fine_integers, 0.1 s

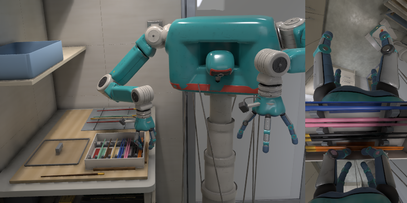R 277 -258 831, -2 0 -100, -90 44 2, 38, tips 0 -26 123, 26 0 123, 0 25 123, -25 0 123. L 503 205 1010, 0 0 -100, 0 -100 0, 126, tips 0 73 123, 73 0 123, 0 -73 123, -73 0 123. Base. Camera 1394 208 1387, -89 -34 -29, -35 94 -4
27746,-25782,83085,16514,-26600,-194,3767,0,-2561,12348,2571,0,12304,0,2546,12290,-2534,0,12296,50331,20457,101039,31412,12,-30,12610,0,7272,12312,7280,0,12308,0,-7278,12309,-7280,0,12308,0,0,0

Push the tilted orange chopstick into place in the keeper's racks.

27739,-25855,82910,16510,-26605,-195,3752,0,-2618,12317,2549,0,12303,0,2622,12295,-2528,0,12301,50349,20446,101028,31413,13,-30,12610,0,7274,12311,7281,0,12307,0,-7282,12307,-7281,0,12307,2,-7,1
